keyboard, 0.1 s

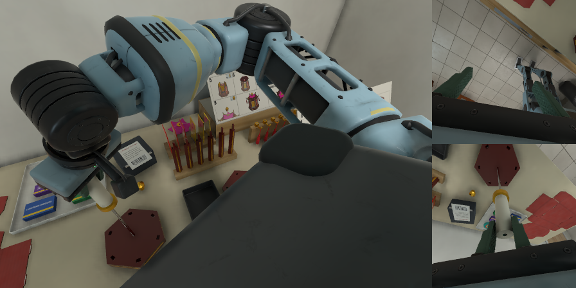R -233 312 200, -38 91 14, -34 1 -94, 27. L -434 246 -215, -1 100 0, 71 0 71, 110. Base. Head -45 46. Camera 1393, 0 72 69, 100 0 0

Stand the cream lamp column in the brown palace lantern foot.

R> f3 x2
